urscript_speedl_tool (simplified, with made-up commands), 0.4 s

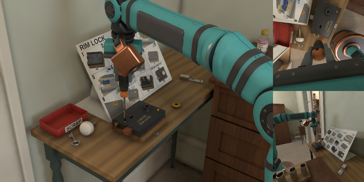R -36 502 958, 0 100 0, 99 0 -10, 31. Base. Camera 725, 0 50 87, 100 -1 0

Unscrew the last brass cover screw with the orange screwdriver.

speedl(in_tool([0.000, 0.002, -0.018, -0.01, 0.00, -0.46]), a=5)
rq_move(202)
set_base([0.000, 0.000, 0.000])
